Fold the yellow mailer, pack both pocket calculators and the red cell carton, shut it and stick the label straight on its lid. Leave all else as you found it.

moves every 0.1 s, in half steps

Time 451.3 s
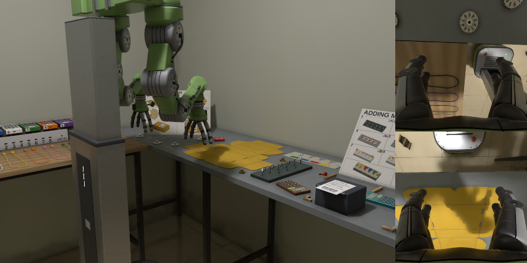C512 R499599666500600500437500578126t518426647i518574647m482574647r482426647e477552594 L421599736500600500562500422126t518574647i518426647m482426647r482574647e410546660

hold
hold
hold
hold
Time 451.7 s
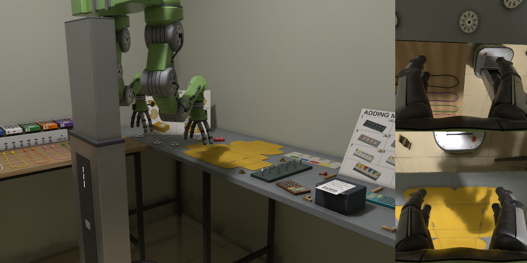C512 R499599666500600500437500578126t518426647i518574647m482574647r482426647e477552594 L421599736500600500562500422126t518574647i518426647m482426647r482574647e410546660

hold
hold
hold
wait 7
R539500496499490482500t500505500i500495500m500495500r500505500 L512498514500508500500t500494500i500506500m500506500r500494500
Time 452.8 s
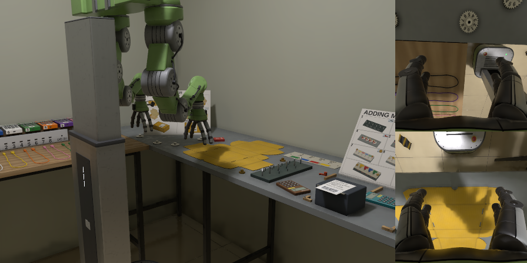C512 R500599666501600500437501577126t518426647i518573647m482573647r482427647e477552594 L421599736500600500562500422126t518574647i518426647m482426647r482574647e410546660

R584500493496480463500t500511500i500489500m500489500r500511500 L523496530500514498500t500489500i500511500m500511500r500489500
R623492490492470448500t500511500i500489500m500489500r500511500 L528496537500518498500t500489500i500511500m500511500r500488500
R646480485486464437500t500509499i500489499m500489499r500511499 L530496537500518498500t500491500i500511500m500511500r500489500
R651462484481462432500t500506500i500489500m500489500r500511500 L535496534502522498500t500494500i500511500m500511500r500489500
